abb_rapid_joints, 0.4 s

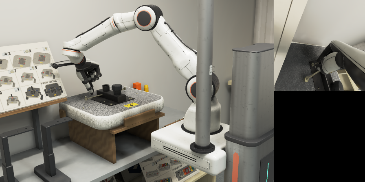R joints -25 33 82 -73 83 61, 700 113 299, -12 -26 -96, 71 -70 10, 0, tips 22 53 177, 23 81 178, 9 63 94, -14 59 84, -31 58 76. Torso joints 542. Base. Camera -692 1026 748, 72 -64 -27, -67 -74 -3
MoveAbsJ [-24.6,33.4,82.2,-72.5,82.6,60.9], vmax, fine, tool0;
g_MoveTo 0.0;
Set_thumb [21.6,52.7,176.6];
Set_index [23.0,80.5,178.3];
Set_middle [9.2,62.6,94.0];
Set_ring [-14.3,58.8,84.4];
Set_little [-30.5,57.9,76.2];
Set_torso [541.7];
Set_base [0.0,0.0,0.0];

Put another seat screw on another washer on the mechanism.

MoveAbsJ [-24.5,33.6,82.3,-72.5,82.2,61.2], vmax, fine, tool0;
Set_thumb [22.4,58.3,175.1];
Set_index [23.5,75.5,176.2];
Set_middle [9.1,62.5,93.7];
Set_ring [-14.6,59.1,84.0];
Set_little [-29.9,57.8,76.1];
Set_base [0.1,-0.1,0.0];
